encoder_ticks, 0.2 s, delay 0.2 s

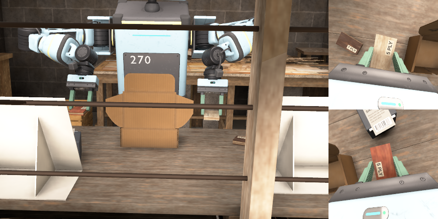R joints 109 55 -101 122 -125 73 -102, 505 -253 126, 50 -5 -87, -9 -100 1, 54. L joints 127 47 -121 111 77 -59 62, 522 238 119, 34 -3 -94, -10 -100 0, 54. Torso joints 469. Base. Camera 1903 63 491, -97 0 -26, 0 100 1
3291,2677,899,3431,629,2884,888,54,3488,2581,668,3307,2925,1380,2755,54,469,0,0,2048

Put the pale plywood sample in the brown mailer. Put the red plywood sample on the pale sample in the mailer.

3303,2619,911,3461,639,2922,924,43,3467,2371,724,3292,2925,1324,2977,43,468,0,0,2048
